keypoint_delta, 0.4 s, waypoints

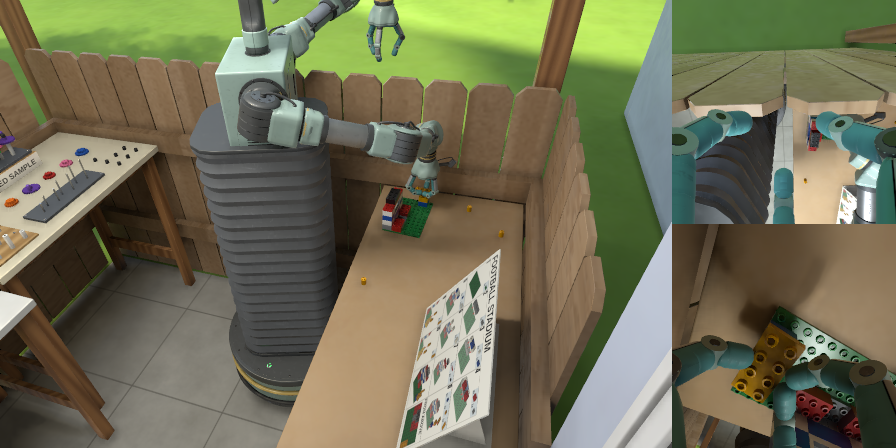R 258 956 1299, 2 100 4, -38 5 -93, 22, tips 0 -34 135, 5 8 132, -12 7 130. L 125 537 1508, -1 100 0, 98 1 18, 60, tips 0 38 146, 33 -19 147, -33 -19 147. Base. Camera 1014, -3 64 77, 100 5 0

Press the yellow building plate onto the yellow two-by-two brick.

R497509487500496508514500535t500506498i499494497m501499500 L500500500496500499505500500t500499500i500500499m500500500 B500500500
